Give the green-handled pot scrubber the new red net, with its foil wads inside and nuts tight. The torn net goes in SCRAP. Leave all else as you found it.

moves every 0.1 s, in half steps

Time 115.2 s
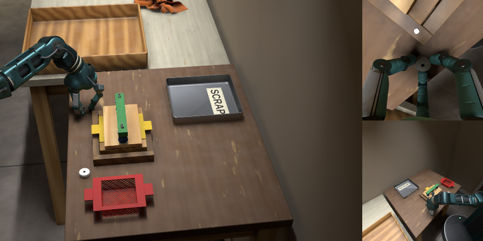C540 R429760576500600500405500469029t500477653i520512652m481511652e373702517

Rt500494500i505503500m495503500
Rt500489499i509505500m490506500
Rt500485499i513507500m486508500
Rt500483500i515509500m484509501
Rt500483500i516509500m484509500
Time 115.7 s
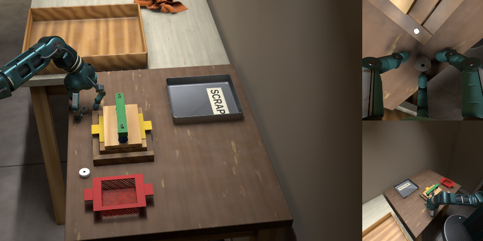C540 R429760576500600500405500469060t500461652i533519653m468519652e373702517

Rt500483500i516509500m484509500
Rt500483500i517510500m484510500
Rt500482500i517510500m483510500
Rt500482500i516509500m483510500
Rt500482500i516509500m484509500
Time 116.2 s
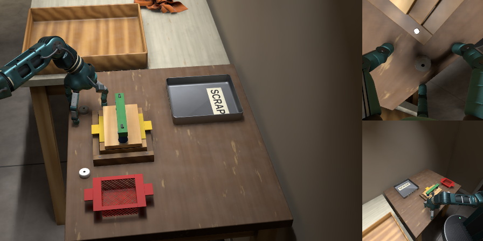C540 R429760576500600500405500469111t500436653i556532653m445532653e373702517

Rt500483499i515508499m484509499
hold
Rt500494500
Rm499501500
hold
